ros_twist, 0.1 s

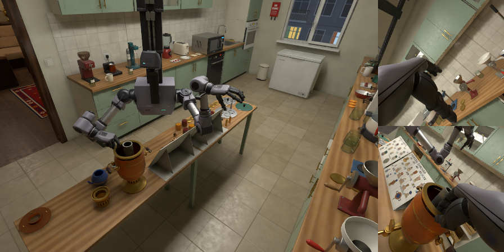R 459 -229 311, 6 29 -95, 10 95 30, 7, tips 15 37 123, 21 59 126, 5 58 125, -12 43 56, -28 40 51. L 511 433 624, 27 67 -69, -50 -51 -69, 96, tips 15 12 123, 26 -105 124, 5 -106 125, -16 -106 122, -40 -102 103. Base. Camera 1442 101 1117, -83 9 -55, 9 100 4

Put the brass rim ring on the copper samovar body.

right_twist: {linear: {x: 0.007, y: 0.003, z: -0.023}, angular: {x: 0.00, y: 0.00, z: 0.00}}
right_gripper: {position: 0.000}
right_thumb: {thumb_x: 0.000, thumb_y: 0.000, thumb_z: 0.000}
right_index: {index_x: 0.000, index_y: 0.000, index_z: 0.000}
right_middle: {middle_x: 0.000, middle_y: 0.000, middle_z: 0.000}
right_ring: {ring_x: 0.000, ring_y: 0.000, ring_z: 0.000}
right_little: {little_x: 0.000, little_y: 0.000, little_z: 0.000}
left_twist: {linear: {x: 0.000, y: 0.000, z: 0.000}, angular: {x: 0.00, y: 0.00, z: 0.00}}
left_gripper: {position: 0.096}
left_thumb: {thumb_x: 0.000, thumb_y: 0.000, thumb_z: 0.000}
left_index: {index_x: 0.000, index_y: 0.000, index_z: 0.000}
left_middle: {middle_x: 0.000, middle_y: 0.000, middle_z: 0.000}
left_ring: {ring_x: 0.000, ring_y: 0.000, ring_z: 0.000}
left_little: {little_x: 0.000, little_y: 0.000, little_z: 0.000}
cmd_vel: {linear: {x: 0.000, y: 0.000}, angular: {z: 0.00}}
